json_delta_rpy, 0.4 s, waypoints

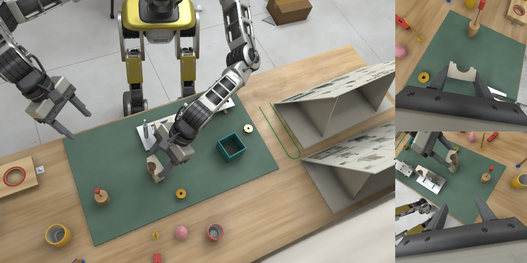R 527 -250 191, 26 46 -85, 87 -50 0, 64. L 615 -55 82, 28 -51 -81, -88 -48 0, 56. Base. Camera 949 -64 959, -44 14 -89, 12 99 10

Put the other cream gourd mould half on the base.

{"right": {"position": {"x": -0.2, "y": 0.0, "z": 0.2}}, "left": {"position": {"x": -49.2, "y": 5.2, "z": 103.4}, "rotation": {"roll": 0.0, "pitch": -0.2, "yaw": 24.3}, "grip": 0.41}}
